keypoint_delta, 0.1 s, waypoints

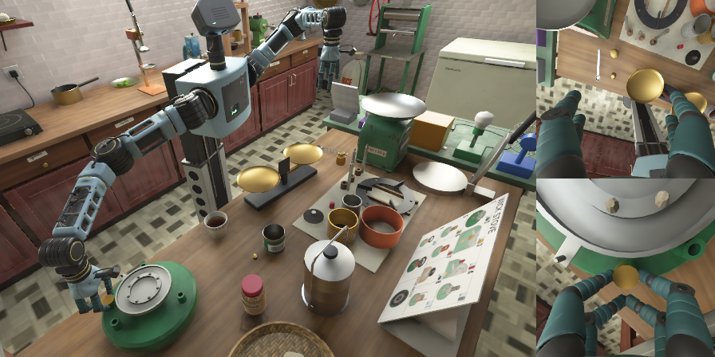R -506 736 421, 0 100 0, 20 0 -98, 25, tips 19 -20 130, 19 21 131, -19 5 126, -19 -5 126. L 220 396 1131, 0 100 0, -39 0 -92, 112, tips 19 66 131, 19 -66 131, -19 -66 131, -19 66 131. Base. Camera 815, -3 61 79, 100 5 0

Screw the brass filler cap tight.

R499500505513500487489500515t500528486i500456473m500472480r500528480 L500500501499500499499500499 B500501500
